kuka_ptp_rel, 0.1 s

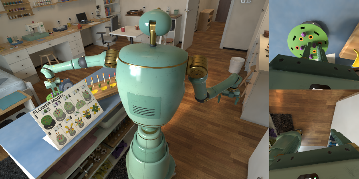R joints 25 11 48 85 39 -133 -2, 350 -558 43, 0 -1 -100, 0 -100 1, 110. L joints 56 60 119 52 -41 -102 -38, 28 768 147, 1 -1 -100, 75 -66 1, 22. Torso joints 379. Base. Camera -783 -187 876, 78 27 -57, 29 -95 -5

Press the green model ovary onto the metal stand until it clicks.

L: PTP_REL {A1 1.41, A2 0.05, A3 -1.45, A4 0.91, A5 0.11, A6 -0.98, A7 0.02}
